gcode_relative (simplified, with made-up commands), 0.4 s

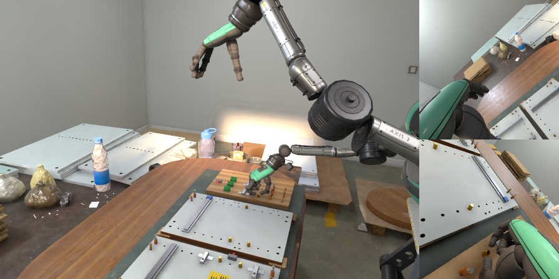R 572 -245 218, 0 0 -100, 81 59 0, 9, tips 17 30 106, 18 64 108, 7 43 74, -10 40 66, -21 39 60. L 598 142 768, 0 0 -100, -100 0 0, 96, tips 15 12 123, 21 -106 124, 4 -106 125, -13 -107 122, -28 -104 102. Base. Camera 247 919 884, 41 -85 -33, -90 -44 2

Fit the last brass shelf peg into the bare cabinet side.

T1 G91 G1 X0.2 Y-0.1 Z-5.4 A-0.2 B-0.1 C0.0 S8.9
